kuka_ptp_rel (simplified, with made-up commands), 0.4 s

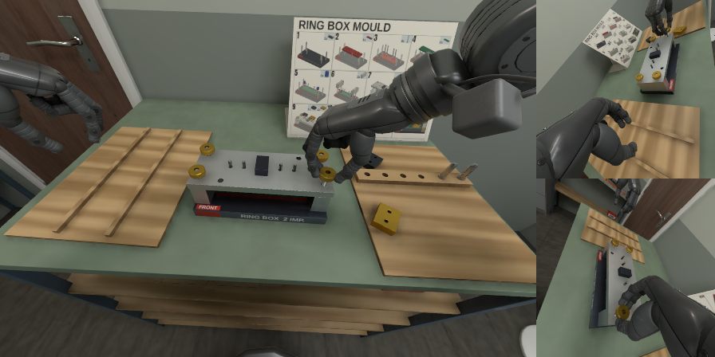R joints 141 56 -94 120 111 -65 13, 446 -128 115, 0 0 -100, 59 81 0, 21, tips 15 28 124, 24 63 126, 6 64 126, -10 43 56, -22 42 51. L joints 127 65 -77 97 114 -84 -15, 506 281 150, 1 -1 -100, -60 80 -1, 34, tips 15 -23 124, 24 -71 125, 6 -71 125, -10 -40 66, -22 -39 60. Torso joints 112. Base. Head -4 30. Camera 227 -6 336, 68 -7 -73, -7 -100 2

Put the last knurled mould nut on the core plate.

R: PTP_REL {A1 -0.96, A2 0.38, A3 -0.40, A4 1.01, A5 -1.27, A6 0.93, A7 0.42}
R: GRIP(5.8)
L: GRIP(33.7)
